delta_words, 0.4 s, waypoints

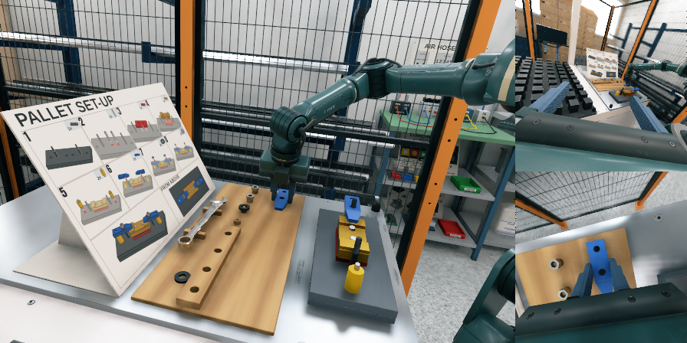R 91 352 738, 7 95 30, 97 0 -24, 30. L 370 89 -32, -72 7 70, 70 -3 72, 110. Base. Camera 376, 3 37 93, 100 -8 0

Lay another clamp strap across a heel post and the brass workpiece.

R up 17 near 1 tipaway 0 close 9
